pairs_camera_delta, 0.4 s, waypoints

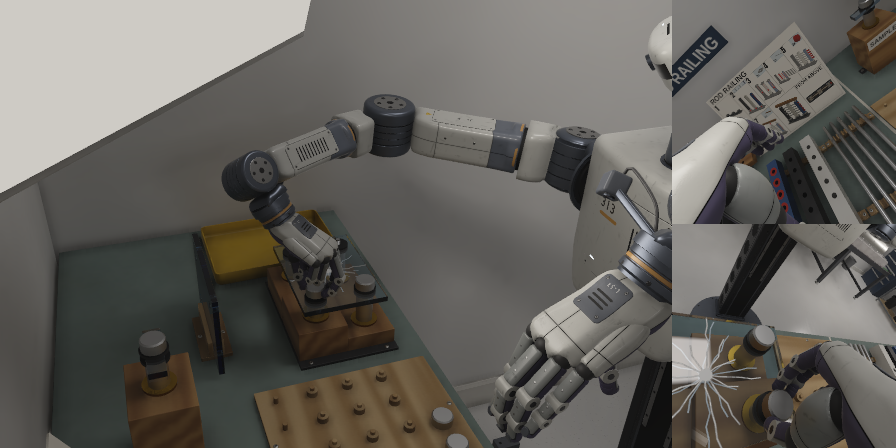R -35 105 1152, -1 87 50, 94 17 -28, 26, tips 16 26 124, 24 67 126, 6 68 125, -10 43 56, -22 42 51. L 207 162 637, 0 87 50, 96 -14 26, 96, tips 15 12 123, 21 -106 124, 4 -106 125, -13 -107 122, -28 -104 102. Base. Camera 1596, 0 -87 -50

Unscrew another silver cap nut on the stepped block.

R: position x=+0 y=+0 z=-1 rotation rx=+0.7 ry=-40.7 rz=-23.8 grip=-15 thumb thumb_x=+0 thumb_y=+6 thumb_z=-1 index index_x=+0 index_y=-4 index_z=-1 middle middle_x=+0 middle_y=-4 middle_z=-1 ring ring_x=+0 ring_y=-1 ring_z=+1 little little_x=+0 little_y=+0 little_z=+0 | L: position x=+0 y=+0 z=+0 rotation rx=+0.1 ry=+0.0 rz=+0.0 | base forward=+0 left=+0 turn_left=+0.0
